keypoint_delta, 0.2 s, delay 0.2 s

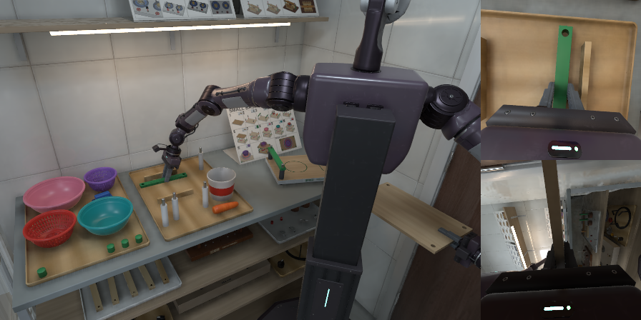R 748 772 898, -50 0 86, 0 100 0, 12. L -332 801 1286, -30 94 -16, -49 0 87, 25. Base. Camera 823, 1 48 88, 100 -2 0

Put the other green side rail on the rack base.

R500501500499506500499482501 L518462501511499481486499524 B500500500
